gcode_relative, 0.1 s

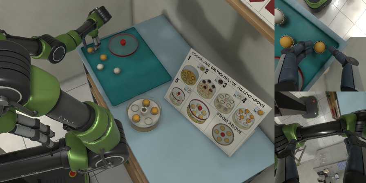R 276 -196 1496, 0 0 -100, 100 0 0, 126, tips 0 -75 146, 12 74 147, -12 74 147. L 395 631 857, -19 -22 -96, -76 64 0, 41, tips 0 30 146, 12 -28 147, -12 -28 147. Base. Camera 501 -460 2037, 8 54 -84, 99 -17 -2

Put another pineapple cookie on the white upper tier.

T2 G91 G1 X0.2 Y0.3 Z-2.1 A0.0 B0.0 C0.0 S34.6
T2 M100 (thumb) 0.0 -4.2 0.0
T2 M100 (index) 0.0 4.3 0.0
T2 M100 (middle) 0.0 4.7 0.0
